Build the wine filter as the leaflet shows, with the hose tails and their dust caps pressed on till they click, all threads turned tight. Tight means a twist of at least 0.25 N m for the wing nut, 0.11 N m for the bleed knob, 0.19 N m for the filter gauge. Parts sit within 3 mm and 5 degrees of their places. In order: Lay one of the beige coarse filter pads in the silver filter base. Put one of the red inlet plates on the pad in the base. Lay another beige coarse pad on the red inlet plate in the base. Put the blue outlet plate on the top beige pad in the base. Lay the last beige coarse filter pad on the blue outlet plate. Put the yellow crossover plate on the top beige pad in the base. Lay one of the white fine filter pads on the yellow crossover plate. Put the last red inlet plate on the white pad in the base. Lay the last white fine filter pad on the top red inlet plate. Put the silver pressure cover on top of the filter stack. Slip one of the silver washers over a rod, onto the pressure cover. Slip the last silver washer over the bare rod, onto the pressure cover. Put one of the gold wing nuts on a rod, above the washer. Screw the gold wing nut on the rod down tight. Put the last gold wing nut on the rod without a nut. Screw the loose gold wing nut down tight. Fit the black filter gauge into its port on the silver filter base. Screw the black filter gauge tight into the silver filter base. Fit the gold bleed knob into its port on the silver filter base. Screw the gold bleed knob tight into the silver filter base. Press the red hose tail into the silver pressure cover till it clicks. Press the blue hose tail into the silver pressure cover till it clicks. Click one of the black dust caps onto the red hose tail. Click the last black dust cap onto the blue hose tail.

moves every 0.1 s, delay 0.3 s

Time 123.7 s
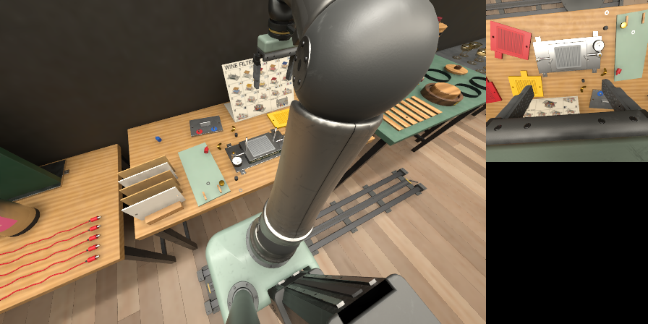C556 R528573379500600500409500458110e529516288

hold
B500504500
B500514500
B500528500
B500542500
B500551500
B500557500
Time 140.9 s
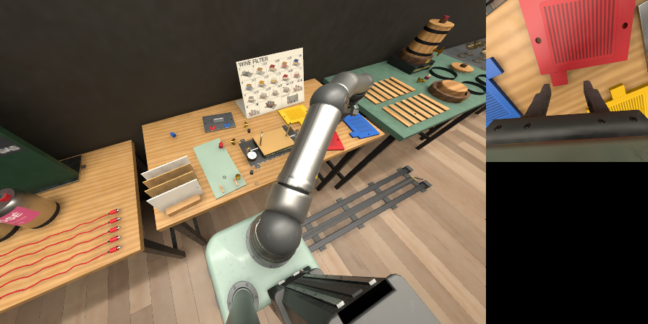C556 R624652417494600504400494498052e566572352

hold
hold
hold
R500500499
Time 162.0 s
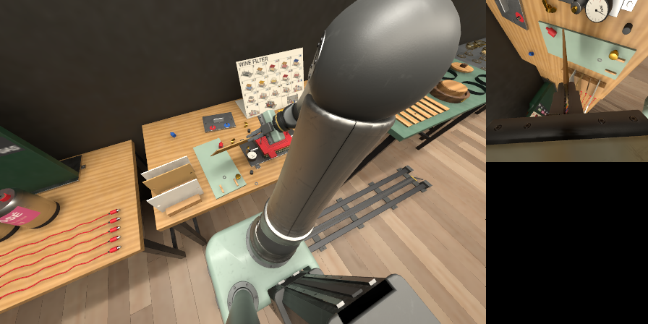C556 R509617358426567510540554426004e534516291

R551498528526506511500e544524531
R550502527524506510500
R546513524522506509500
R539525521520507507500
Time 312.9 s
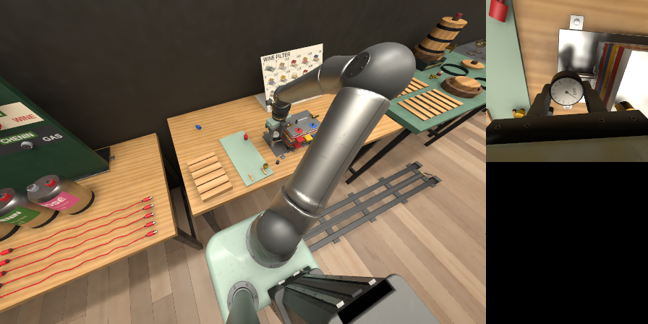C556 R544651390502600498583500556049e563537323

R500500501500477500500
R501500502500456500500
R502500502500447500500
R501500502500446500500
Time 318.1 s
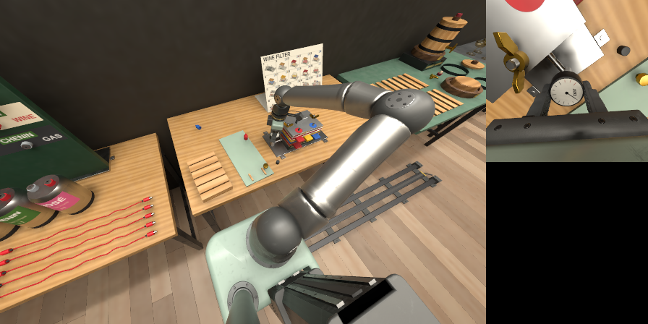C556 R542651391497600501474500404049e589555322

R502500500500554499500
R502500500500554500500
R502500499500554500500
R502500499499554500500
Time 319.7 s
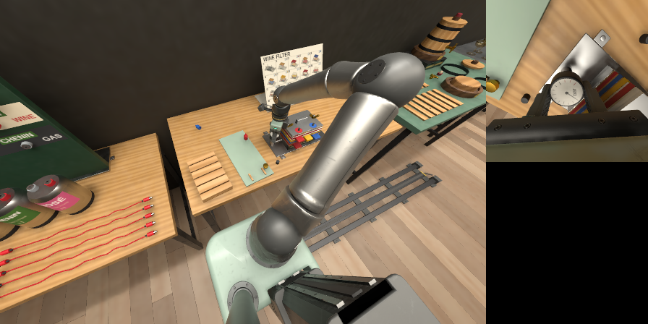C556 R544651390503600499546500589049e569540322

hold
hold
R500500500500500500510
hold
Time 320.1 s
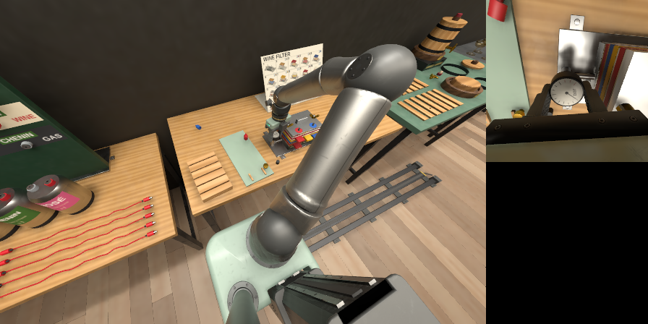C556 R544651390502600498582500557049e564537323

hold
hold
R500500500500487500500
R501500501500465500500
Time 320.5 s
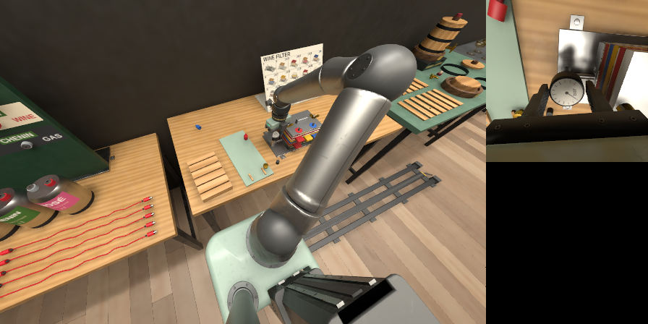C556 R544651390502600498582500557059e564537323

R502500502500451500500
R502500502499446500500
R501501502499446500500
R500501503500446500500
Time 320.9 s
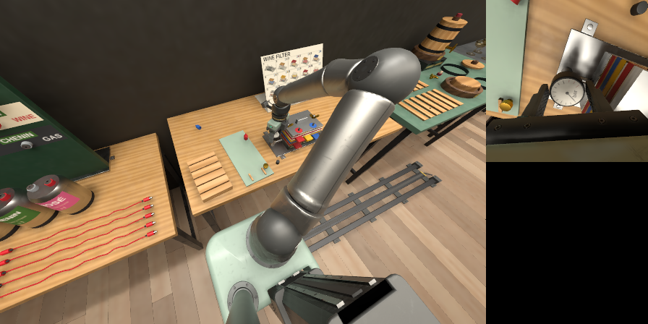C556 R544651390503600499558500582059e567538323

R499500503500446500500
R499500502500446500500
R499500502500446501500
R498500502500446500500
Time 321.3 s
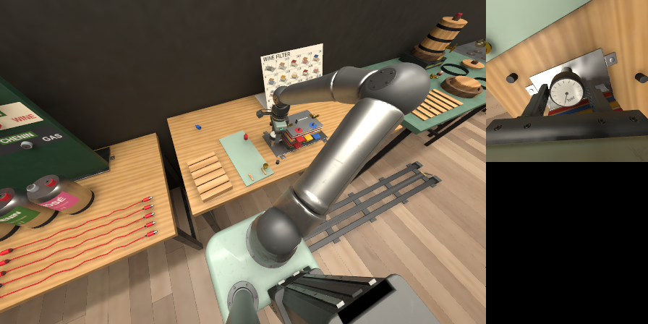C556 R544651391503600501478500597059e576544322

R498500501500446500500
R498500501500446500500
R498501500500446500500
R497501500500446500500
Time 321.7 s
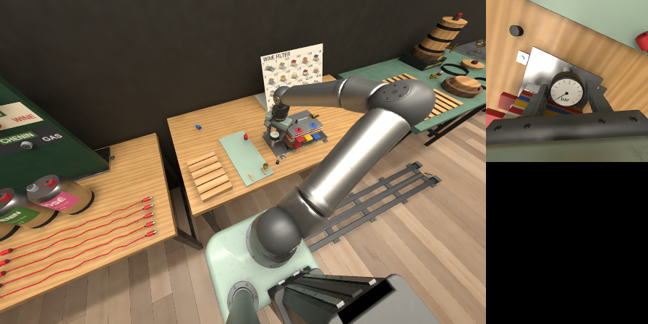C556 R543651392502600503413500549059e585551322

R497500499500446500500
R498500499500446500500
R498500499500446500500
R498500498500446500500
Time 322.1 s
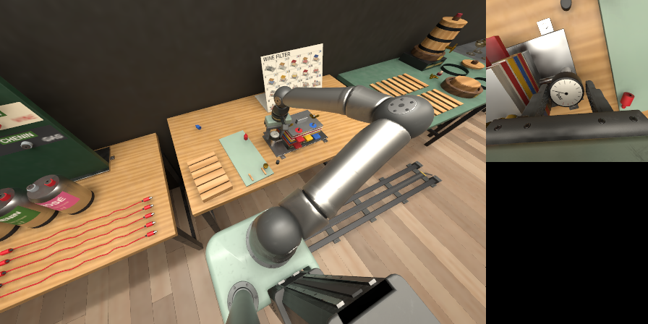C556 R542651392499600503405500468059e593560322

R499500498500446500500e511521502
R499501497500446500500
R500501497500446499500
R500500497500445499500
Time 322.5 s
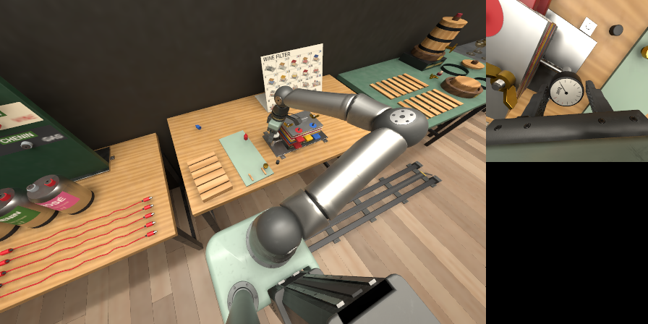C556 R542651391497600502451500413059e598568322

R501500498500445500500e501503501
R502500498500446501500
R502500498500446500500e498496500
R502501499500446500500
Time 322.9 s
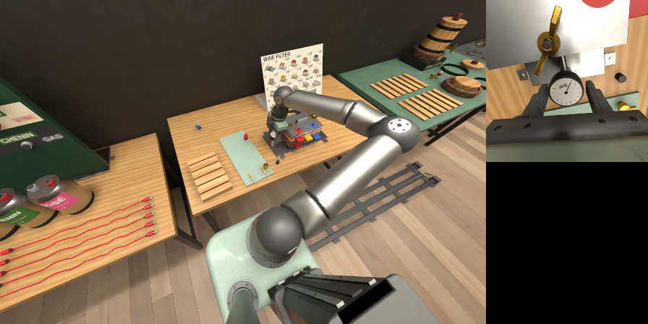C556 R542652390497600499542500409059e601576324

R501500499500446500500e498497501
R503500500500446500500e498496500
R503499500500446500500
R503500501500446500500
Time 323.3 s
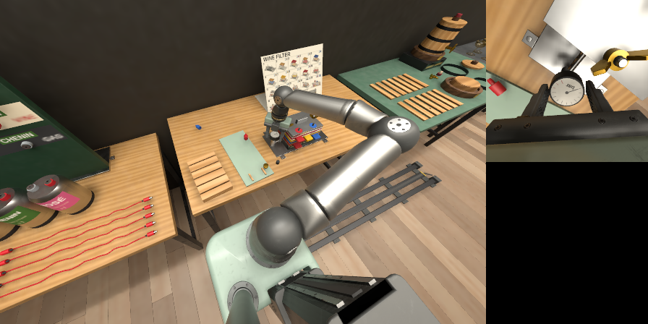C556 R542652389499600497595500470059e601576324

R502500501500458500500
R500500500500480500500
R500500500500495500492
hold
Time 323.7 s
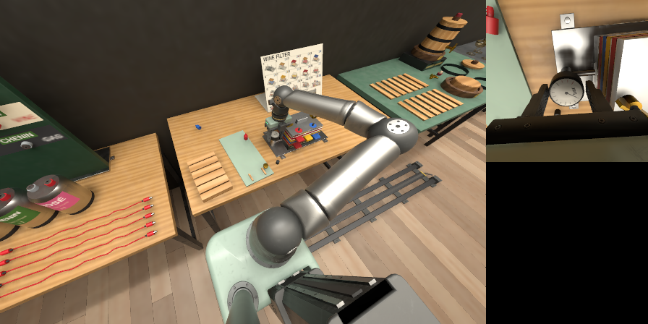C556 R544651389502600497591500541059e601577324

R500500500500501500492
hold
hold
hold
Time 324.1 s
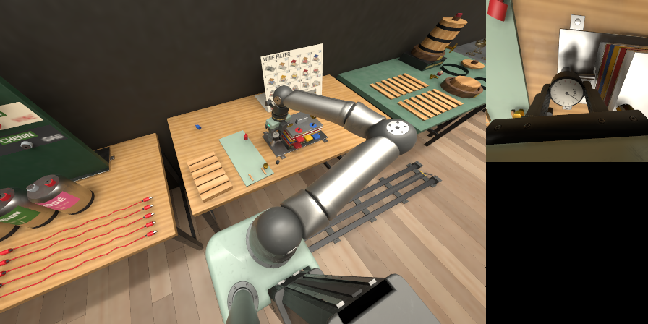C556 R544651390502600498582500557049e602578324

R499500499500512500492
R498500499500535500500
R497500499500550500500e496489499
R497500499500554500500
R497500500500554500500
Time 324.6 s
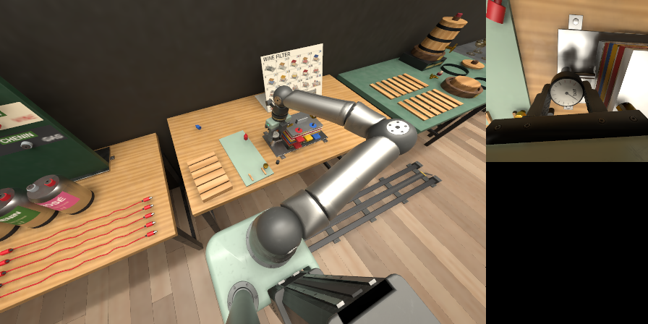C556 R544651390502600497584500555049e602578324

R497500500500554500500
R498500501500554500500
R498500501500554500500
R498500502500554500500
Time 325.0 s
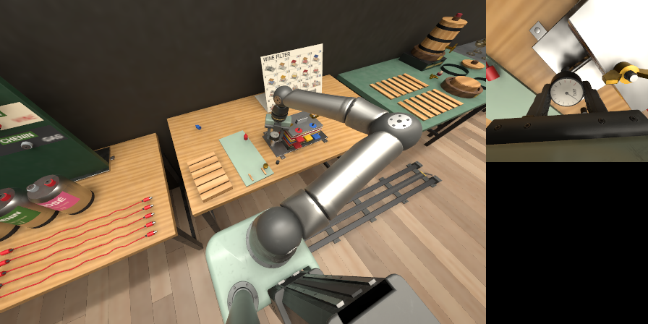C556 R543652389500600497599500483049e599572324

R499500502500554500500
R499500502500555500500
R500500502500555500500
R501500502500554500500
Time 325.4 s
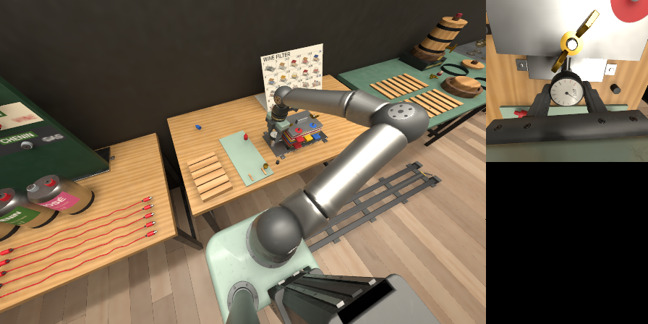C556 R542652390497600498545500411049e595564323

R501500502500554499500
R501500501500554499500
R502500501500554500500
R502500501500554500500
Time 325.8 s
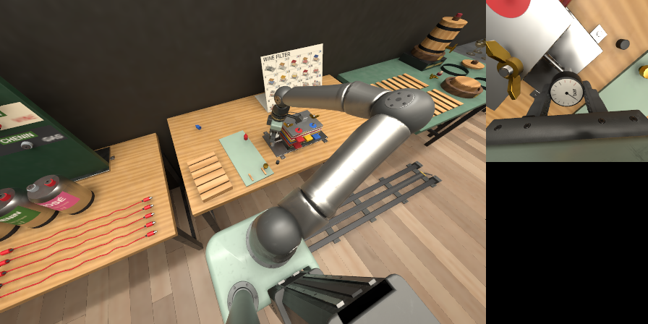C556 R542652391497600501473500404049e589555322

R502500500500554499500
R502500500500555500500
R502500499500555500500
R502500498499554500500e484491502
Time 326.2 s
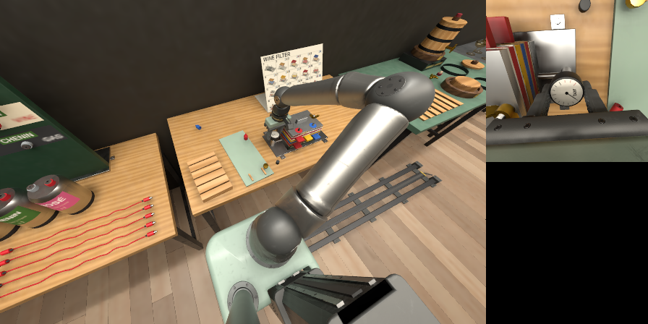C556 R542652392499600503407500465049e580547322

R502500498499554500500e492496501
R502500498500554500500e496498501
R501500497500554500500e500500501
R501500497500554500500e502502501
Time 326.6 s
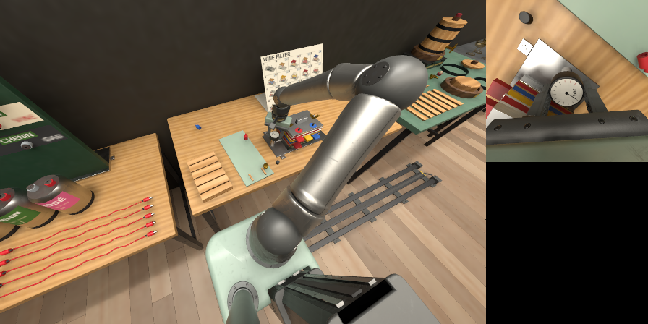C556 R544652392501600503411500546049e571541322

R500500497500554500500e502502501
R500500497500555500500
R499500497500554500500
R499500497500554500500
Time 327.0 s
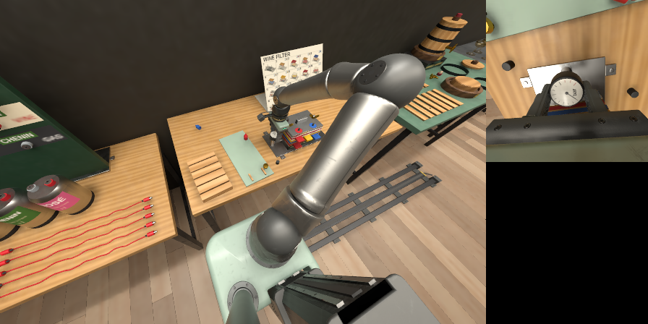C556 R544652391503600501475500597049e571541322

R498500497500554500500
R498500498500542500500
R499500499500520500500
hold
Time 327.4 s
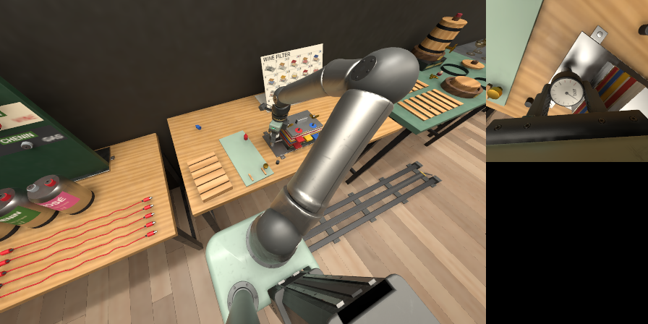C556 R544652390503600499555500584049e566538323

hold
R500500500500499500510
hold
hold
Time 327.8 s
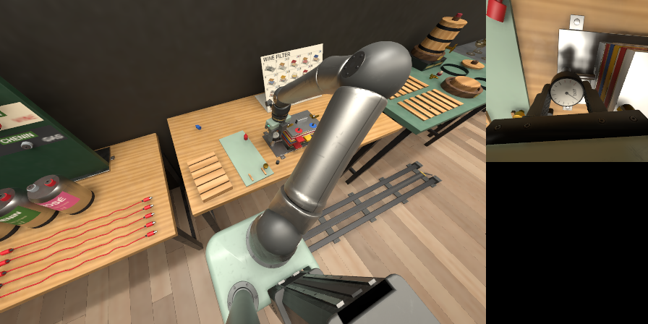C556 R544652390502600498583500556049e562536323

R500500500
R500500500500496500500
R501500501500478500500
R501500501500459500500
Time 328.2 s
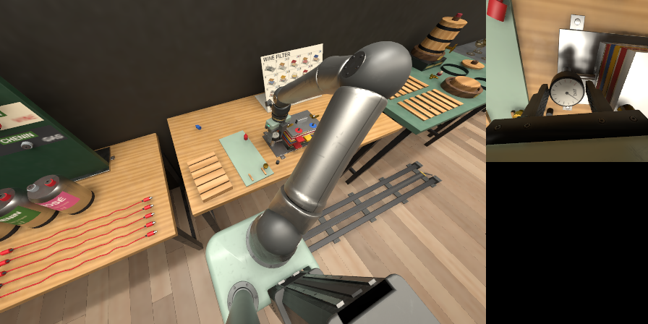C556 R544652390502600498582500557059e562536323

R502500502499450500500
R501500502499448500500
R500501503500449500500
R500500502500449500500
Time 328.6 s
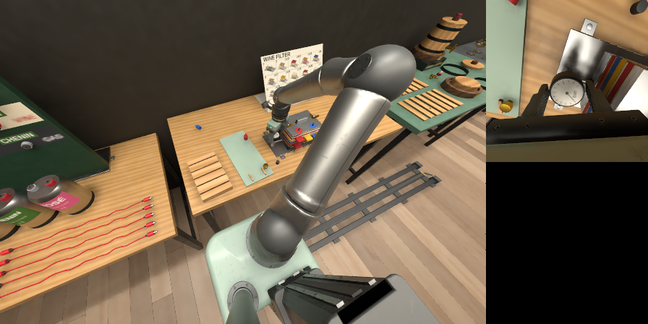C556 R544652390502600499559500581059e565538323

R500500502500448500500
R499501502500449500500
R498500502500449500500
R498500502500448500500
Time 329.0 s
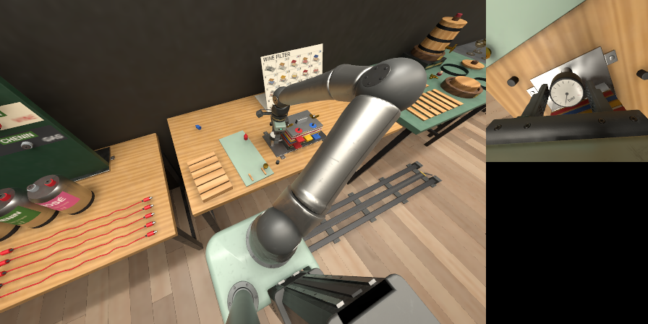C556 R544652391503600500483500599059e574543323

R499500501500448500500
R498501501500449500500
R498501500499449500500
R498500500499452500500
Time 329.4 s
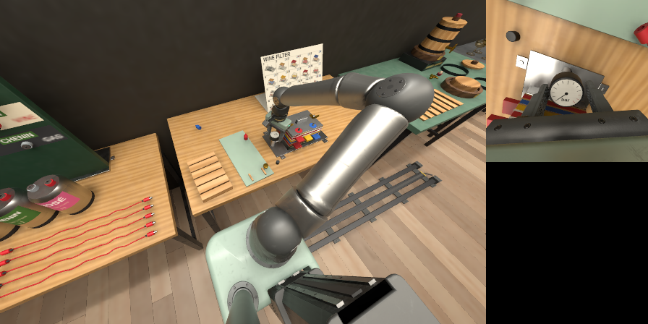C556 R544652392502600503418500557059e583549322

R499500500500470500500
R499500500500490500492
R499500500500499500500
R500500500500501500492
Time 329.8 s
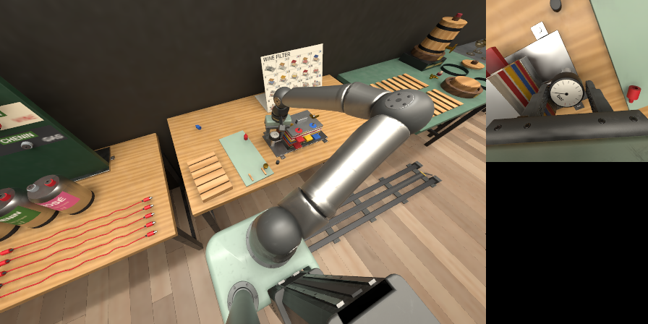C556 R543652392500600503400500492059e591557322

R500500500
R500500500500504500500
R501500500500524500500
R502500500500546500492
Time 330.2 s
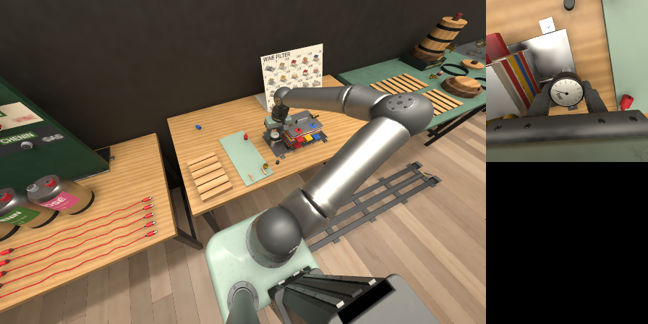C556 R543652392499600503403500475049e591558322

R502500499500555500500
R502500499500556500500
R502500498500557500500
R502500498500557500500
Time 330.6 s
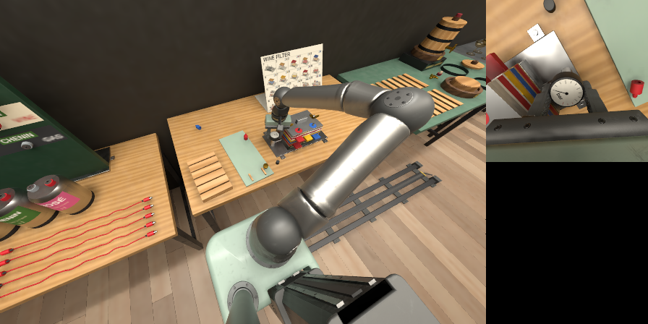C556 R543652392500600503401500511049e588554322

R501500497500557500500
R501500497500557500500
R501500497500558500500
R501500497500556500500
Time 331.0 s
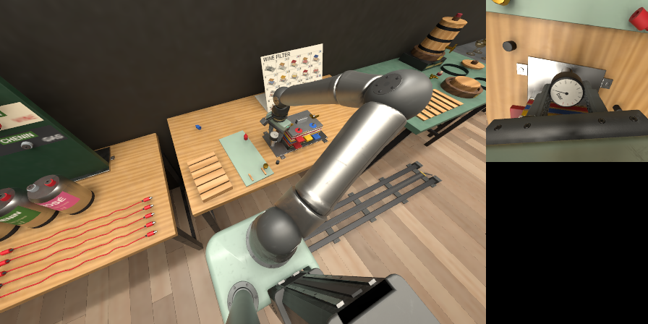C556 R544652392502600502444500583049e579546322

R501500497500535500500
R501500498500514499500
hold
R500500499499503500500
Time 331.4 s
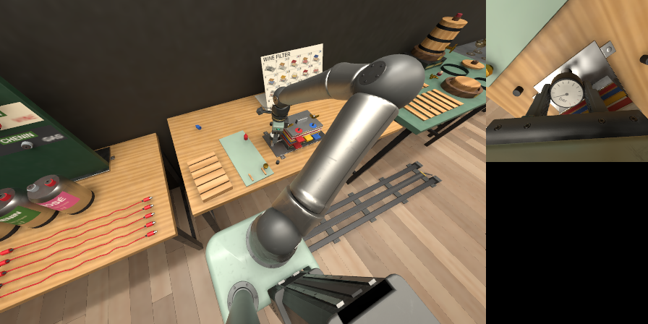C556 R544652390503600500523500597050e570540323

hold
R501500499499502500510
hold
hold
hold
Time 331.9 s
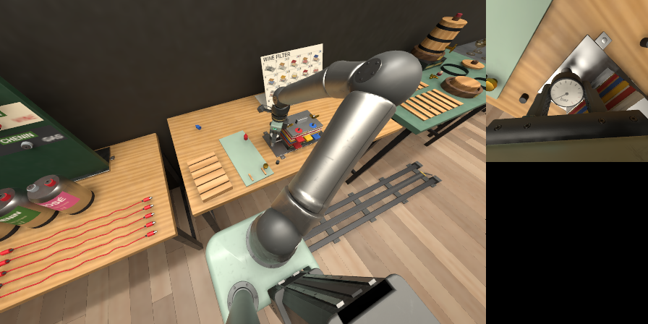C556 R544652390503600500533499594049e569540323

R499497500
R499479497500498500500
R497462493500494501492
R491466477500484501500
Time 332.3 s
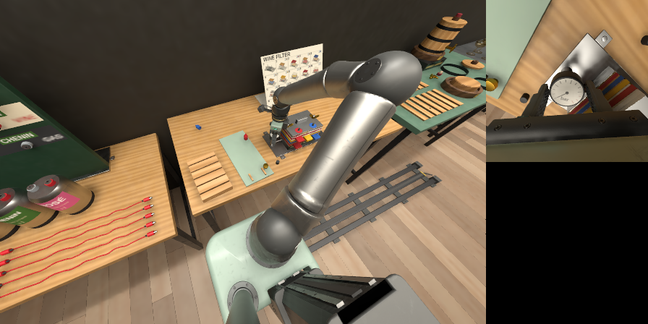C556 R544652390503600499534500594059e569540323

R486480463499474501492
R485490458499470501500
R485497459500469501492
R485503459500468501500
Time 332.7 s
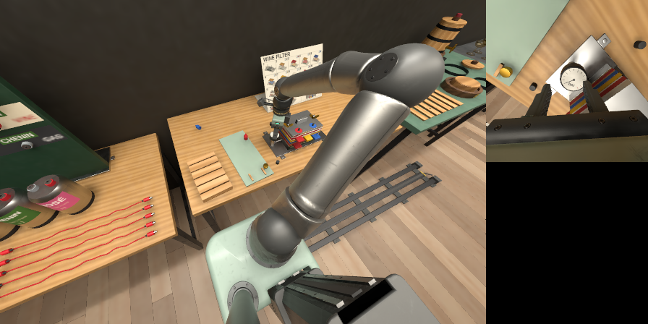C556 R542640385502600499523500597051e567533314

R485508460499468501500
R487519465499469501500
R489529471500472501500
R493531482500481501500
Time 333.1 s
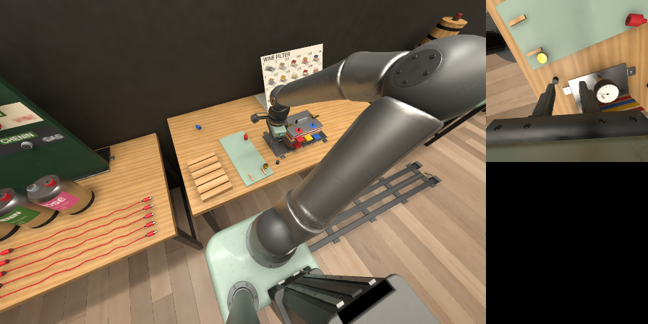C556 R536638367502600500475500597038e566527300

R497527492499490501500
R499515498499496501500
R500504500500499500500
R500500500
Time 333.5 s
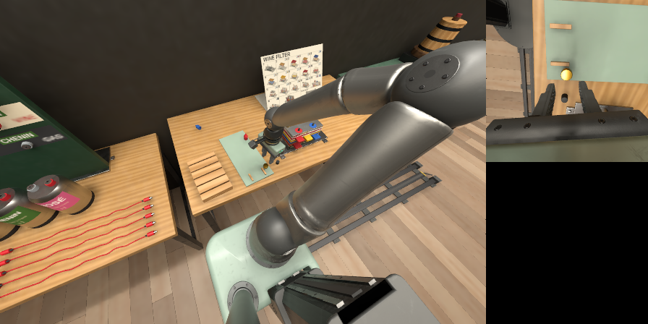C556 R531649354500600501439500579038e569528300

hold
R500502500
R500514501
R500526503500501500500
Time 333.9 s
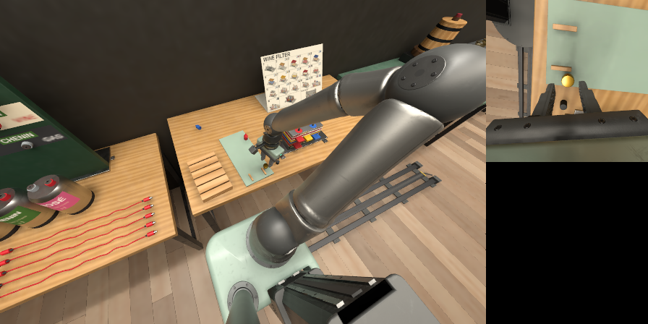C556 R531653354500600500436500577038e570530303

R500524502
R500515500
R500507500500500500500
hold
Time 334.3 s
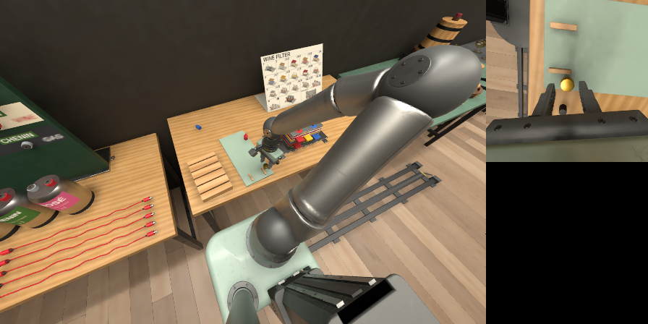C556 R531659354500600500436500577038e571533309

R500500500
R500500500500500500463
hold
hold
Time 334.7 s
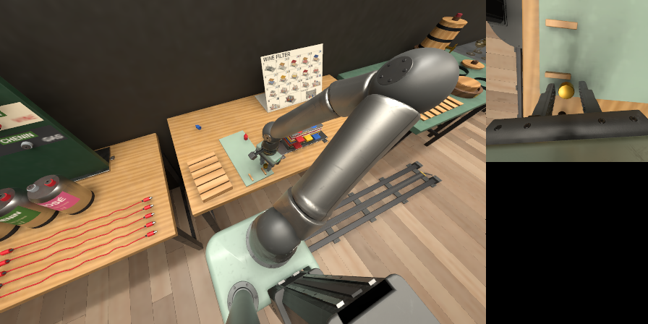C556 R531663354500600500437500577038e571535313

hold
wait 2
R504477503
R509454507500501500500
R514446510500503500500e502485458
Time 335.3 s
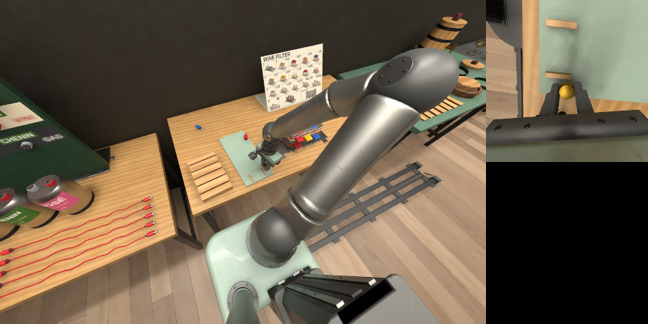C556 R531663354500600500437500577023e571535313

R517446515500505500500e502490463
R520446517500506500500
R521446517500506500500
R521447518499506500500
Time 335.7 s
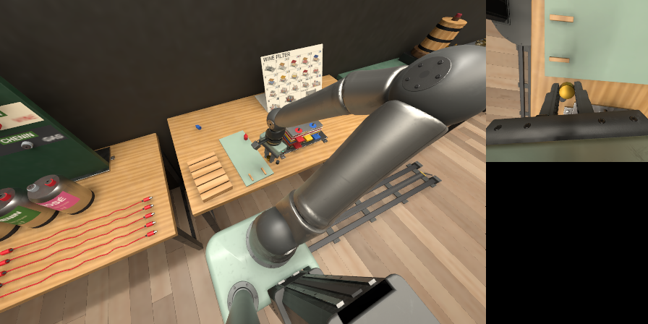C556 R534650357500600500438500578023e571529300

R522448518499507500500e499497488
R525451521500507500500e502500494
R530456525500507500500e504503503
R537467531500508500500e509507514
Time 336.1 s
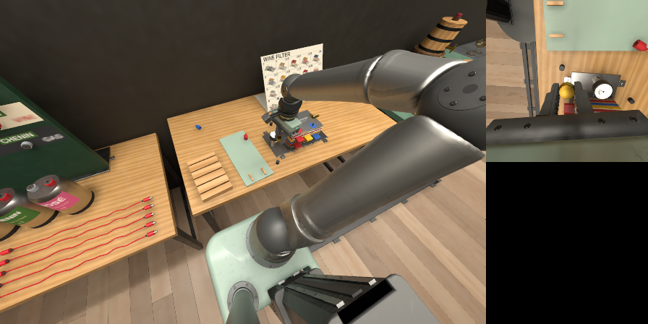C556 R543623365500600500446500584023e570526288

R542478535500508500500e514512523
R545489537500508500500e518518528
R546496538500508499500e519522531
R546501539501508499500
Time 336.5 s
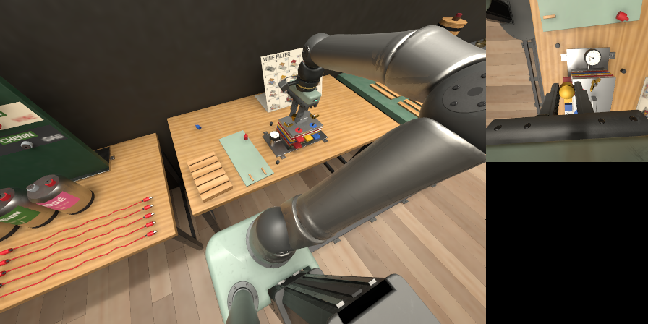C556 R556604376500600500456500590023e573527289

R546504539501508499500
R545511537500508499500
R543520536500508499500
R537532531501508499500
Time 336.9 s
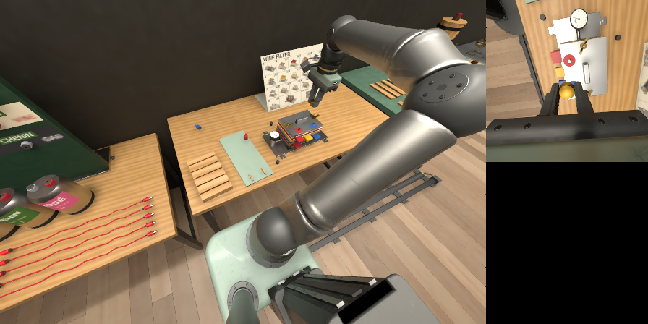C556 R576601393499600500467500594023e581536303

R531542526501507499500
R526549521501506500500
R522553519501506500500
R520553517501506499500
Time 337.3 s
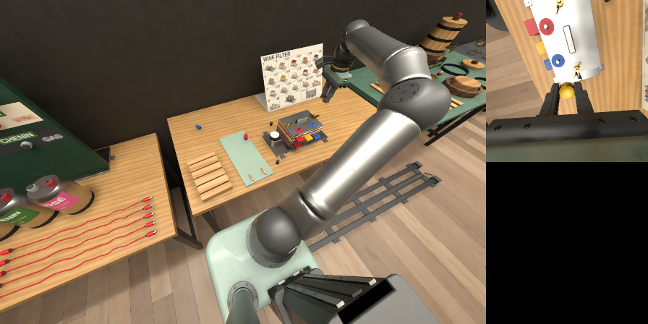C556 R594610408500600499479501598023e587550319

R518550515500505499500
R513540511500503500500
R508529507501502500500
R504520503
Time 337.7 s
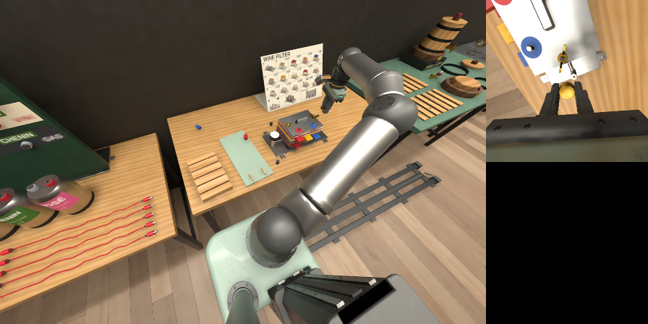C556 R605632417500600500488500599023e591565328

R503515502500501500500
R501509501
hold
hold
